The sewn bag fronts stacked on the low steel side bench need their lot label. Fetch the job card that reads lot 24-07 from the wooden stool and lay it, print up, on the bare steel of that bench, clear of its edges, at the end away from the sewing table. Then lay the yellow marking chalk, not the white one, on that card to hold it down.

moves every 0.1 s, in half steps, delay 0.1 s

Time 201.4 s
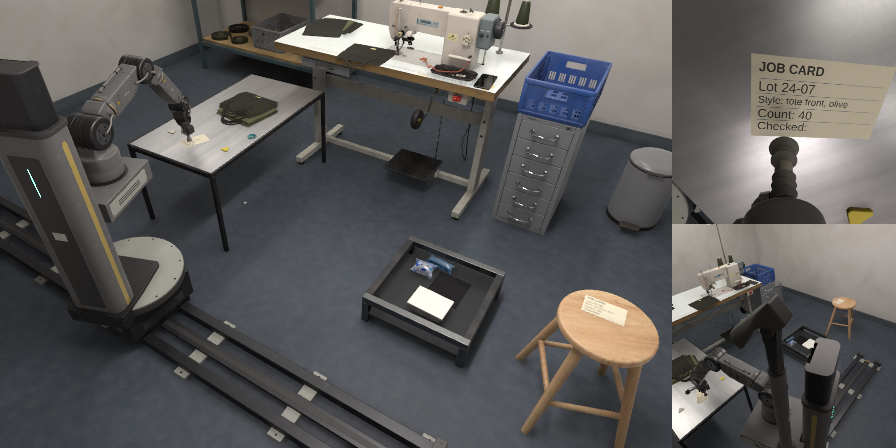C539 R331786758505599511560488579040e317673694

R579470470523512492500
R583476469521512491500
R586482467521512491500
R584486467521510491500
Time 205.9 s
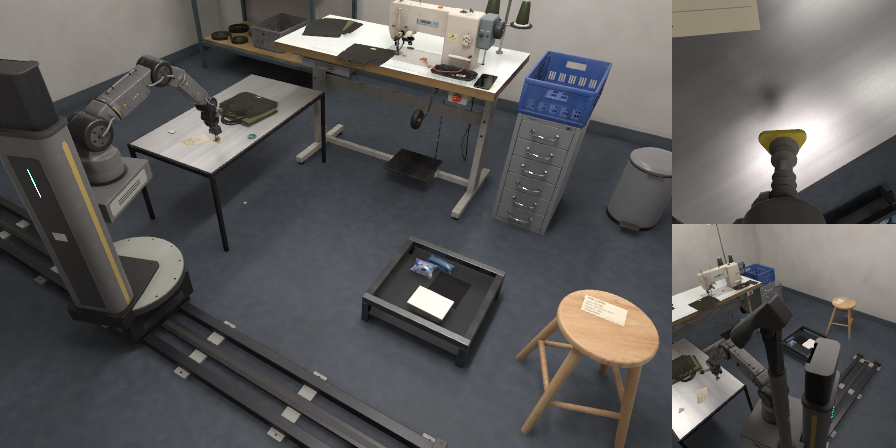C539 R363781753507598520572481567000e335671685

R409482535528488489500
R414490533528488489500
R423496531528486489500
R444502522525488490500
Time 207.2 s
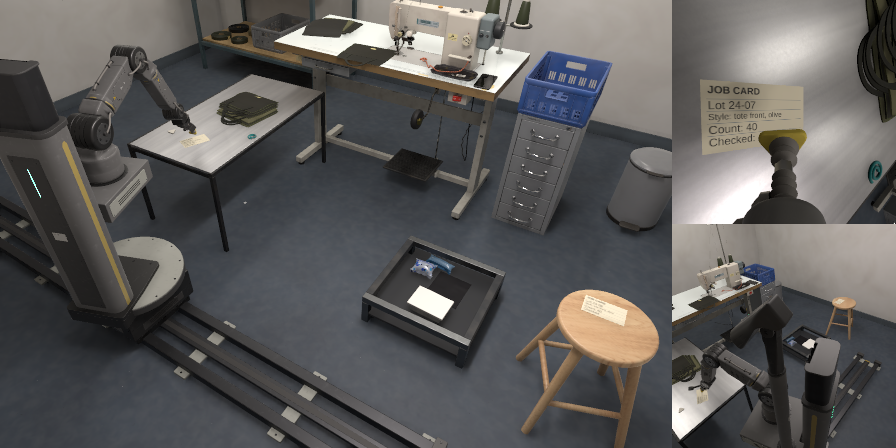C539 R334778764515580559554444563000e314664691

R501510511484500504500
R502514517476500506500
R501518521469500508500
R501518519466500509500e525540509
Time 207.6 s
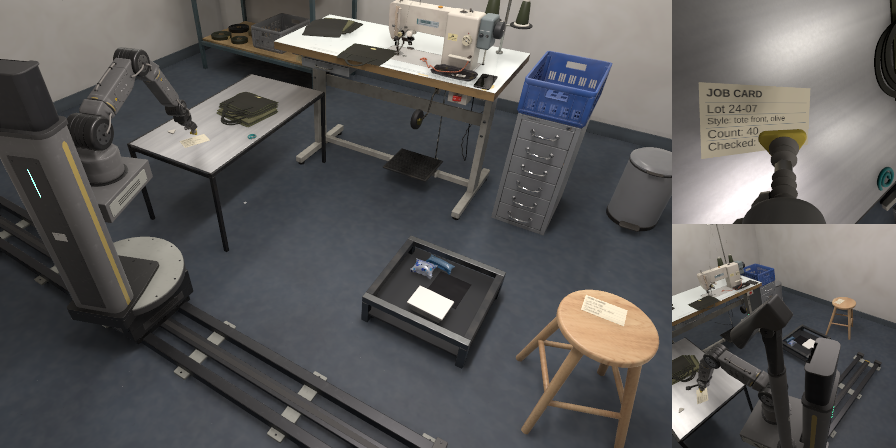C539 R335780767512588547556455570000e315667692

R502518517466498509500
R503518513467500508500
R499520510467500508500
R500520506469500508500
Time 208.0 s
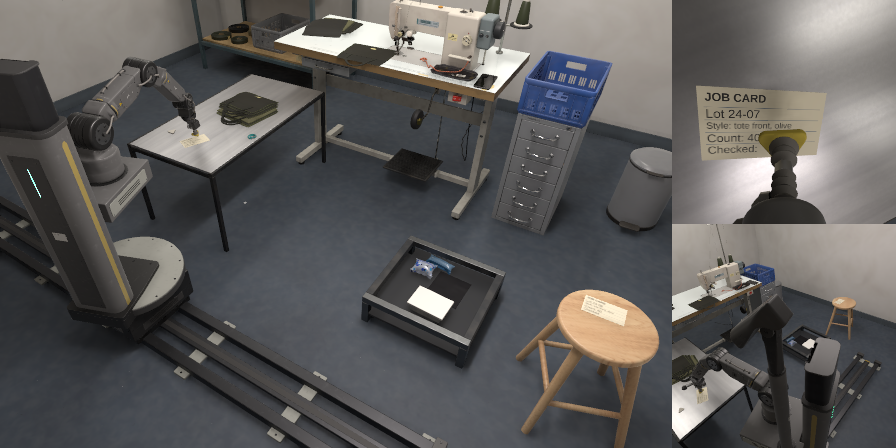C539 R335784771506597523558478579000e319677694

R501520504471500509500
R499514502476500506500
R500512500482500504500
R500512500491500502500
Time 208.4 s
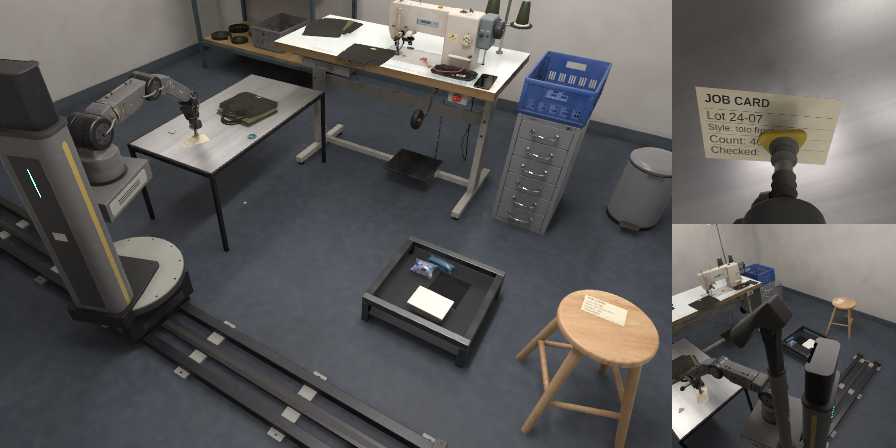C539 R335788772500600503558498581000e319692697

R500516500
R500514500
R500512500
R499508502
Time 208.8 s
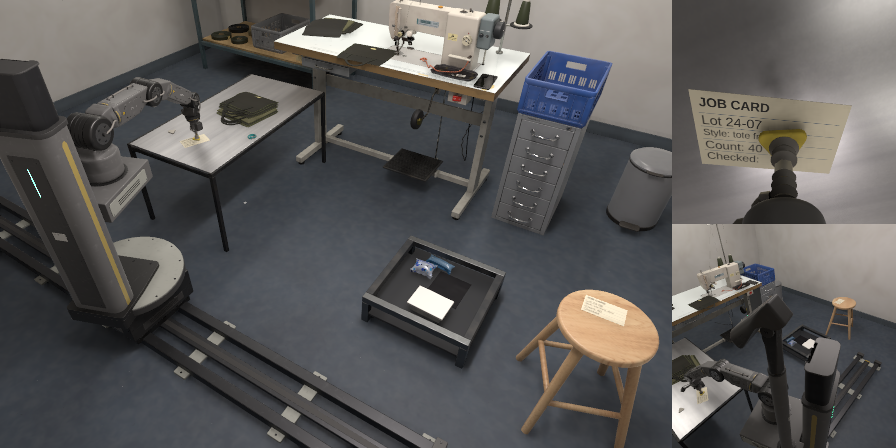C539 R335791771500600500558500581000e319699697

R500506500
R500504500
hold
hold
R500502500500500500530
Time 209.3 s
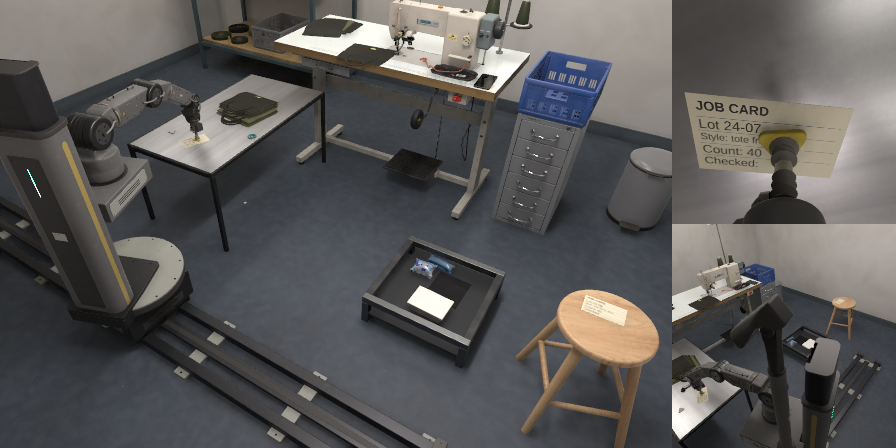C539 R335792772500600500558500581000e318700697

hold
hold
hold
hold
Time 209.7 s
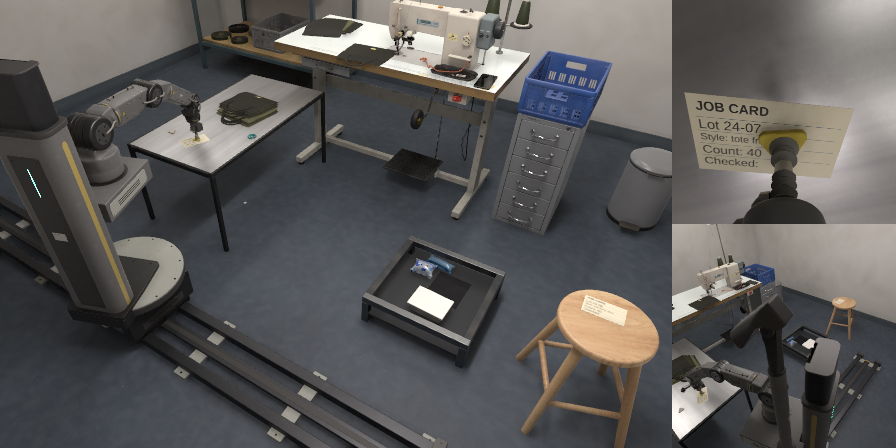C539 R335792772500600500558500581040e318700697

hold
hold
R500494500
R500486500
R500474500509500498500
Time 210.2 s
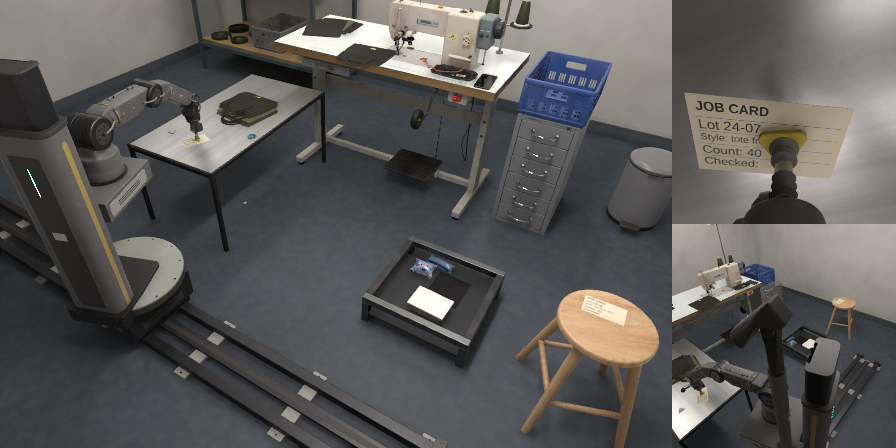C539 R335792772500600500558500581040e318700697

R501462498518500496500
R500450494524500494500
R497444489529500493500
R495438482531500492500
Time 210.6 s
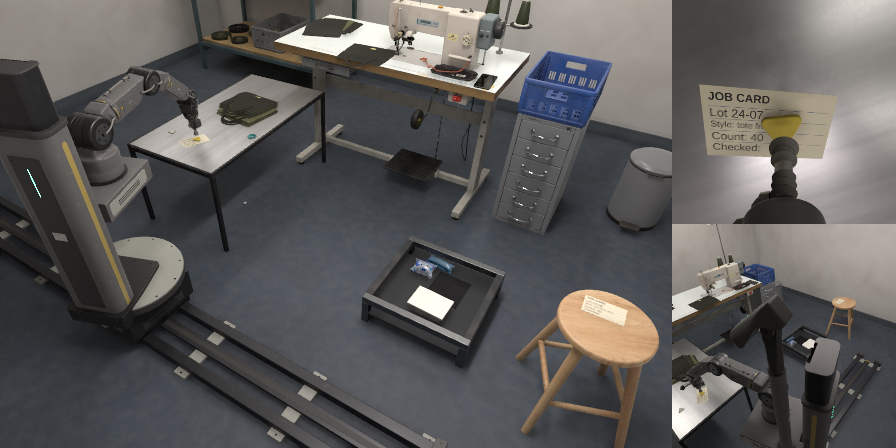C539 R335784771503599512558489580040e319684696

R494438476534500491500
R492440467536500491500
R490446462533500492500
R490456462529500493500
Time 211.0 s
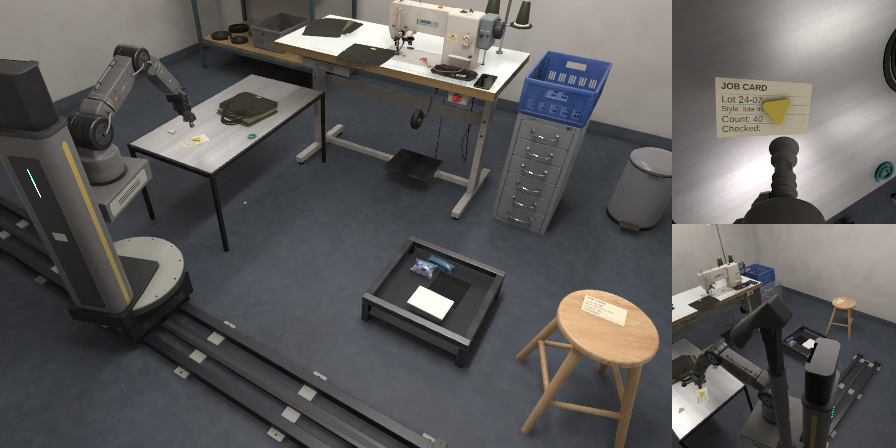C539 R334770766509592537557464574040e317661689

R491464466524500494500
R495474474518500495500
R497484481511500497500
R498494491507500498500
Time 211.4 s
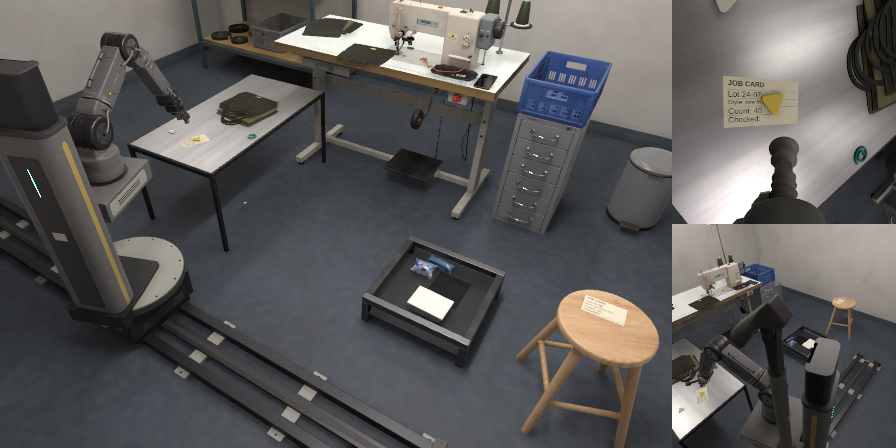C539 R332762758514583554554448566040e312649683

R499498498
hold
hold
hold
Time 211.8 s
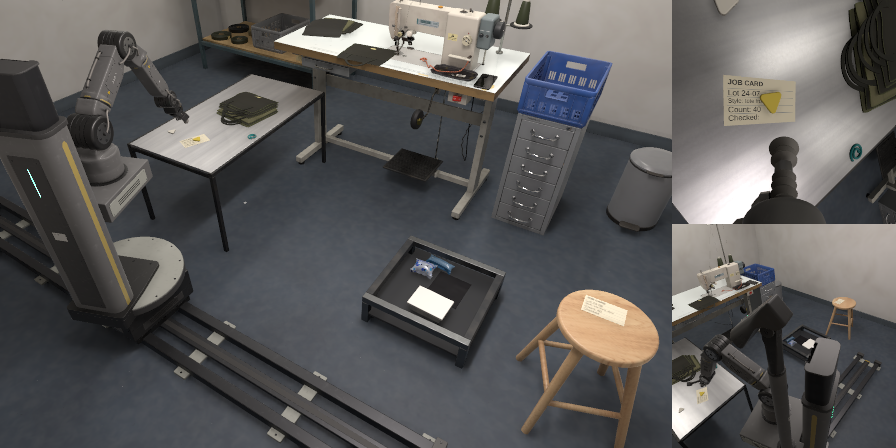C539 R331761757514581557554446564040e311648682

hold
hold
hold
hold
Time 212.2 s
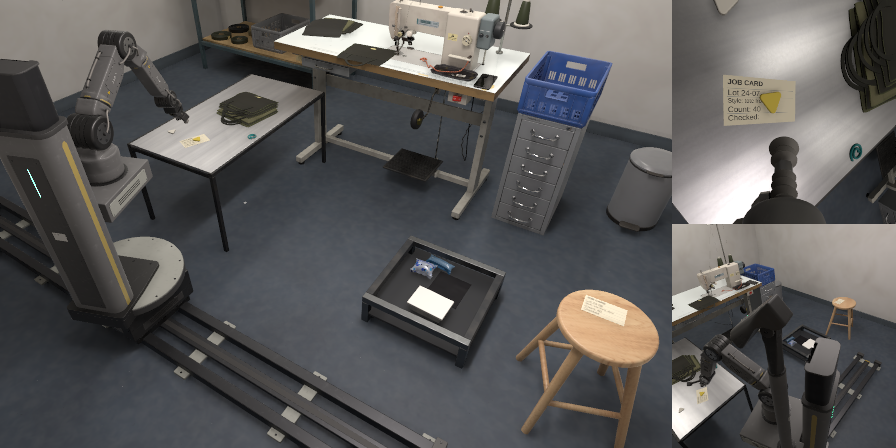C539 R331761757514581556554446564040e311648682

hold
hold
hold
hold
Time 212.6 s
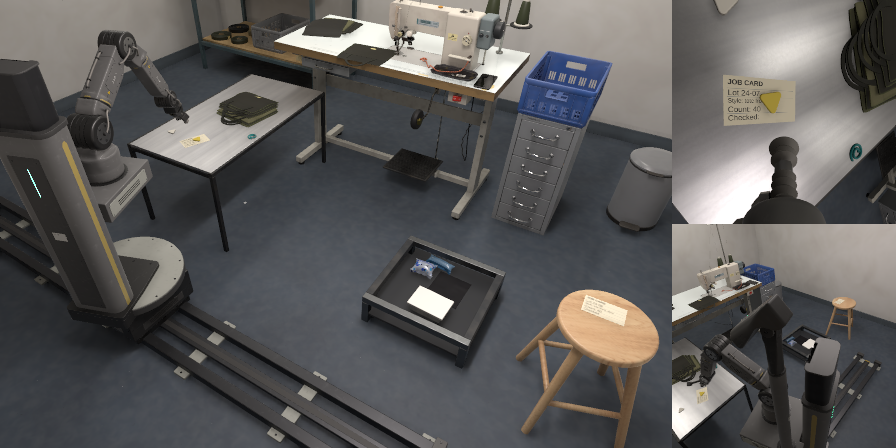C539 R331761757514581556554446564040e311648682

done
